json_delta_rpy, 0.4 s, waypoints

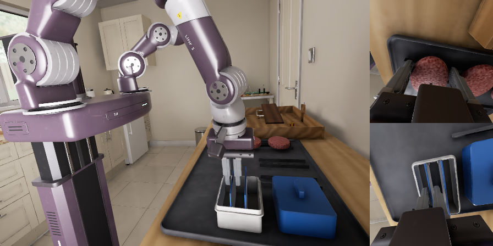R 453 -116 88, 1 20 -98, 100 -4 0, 12. L 405 345 39, -1 -21 -98, 100 -4 0, 78. Base. Camera 477 -554 330, -28 94 -22, 96 26 -10

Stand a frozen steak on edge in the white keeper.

{"right": {"position": {"x": -3.3, "y": 45.0, "z": 36.4}, "rotation": {"roll": 4.2, "pitch": 3.7, "yaw": -3.1}}, "left": {"position": {"x": 4.2, "y": 6.6, "z": 33.2}, "rotation": {"roll": 1.4, "pitch": -6.2, "yaw": -7.5}, "grip": 0.73}, "base": {"forward": 0.2, "left": 0.2, "turn_left": 0.0}}
